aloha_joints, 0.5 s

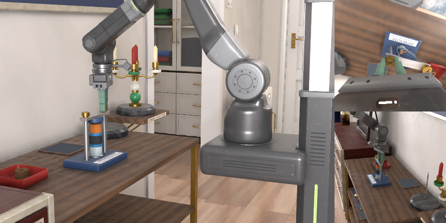R joints -5 41 85 0 53 166, 591 -20 185, 0 0 -100, -33 94 0, 25. Torso joints 438. Base. Camera -297 1435 476, 40 -90 -18, -91 -41 0
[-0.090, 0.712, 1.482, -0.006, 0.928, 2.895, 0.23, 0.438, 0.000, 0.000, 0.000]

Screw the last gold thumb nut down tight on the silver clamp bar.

[-0.089, 0.714, 1.481, -0.006, 0.928, 2.896, 0.34, 0.438, 0.000, 0.000, 0.000]
